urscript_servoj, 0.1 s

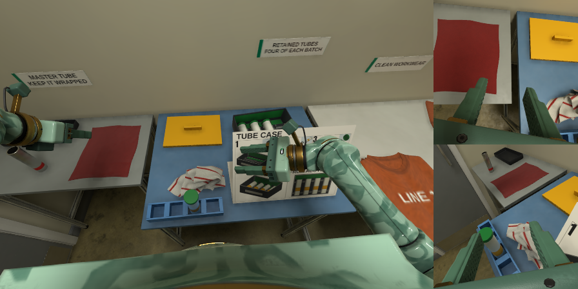R joints -3 34 -14 129 94 -70 -17, 340 -96 295, 29 86 -43, 93 -36 -10, 60. L joints 26 78 -33 123 77 -68 52, 445 362 323, 57 -12 -82, -20 -98 1, 47. Torso joints 507. Base. Camera 95 -6 715, 58 -5 -81, -8 -100 0
servoj([-0.0511, 0.5995, -0.2423, 2.2514, 1.6436, -1.2159, -0.2936]) # right
rq_move(115) # right
servoj([0.4482, 1.3637, -0.5774, 2.1442, 1.3429, -1.1860, 0.8994]) # left
rq_move(145) # left
set_torso([0.507])
set_base([0.000, 0.000, 0.0000])

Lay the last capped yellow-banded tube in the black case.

servoj([-0.0766, 0.4994, -0.3235, 2.1017, 1.6957, -1.2004, -0.5845]) # right
servoj([0.4454, 1.3681, -0.5759, 2.1459, 1.3424, -1.1783, 0.8960]) # left
set_base([0.000, 0.000, 0.0004])
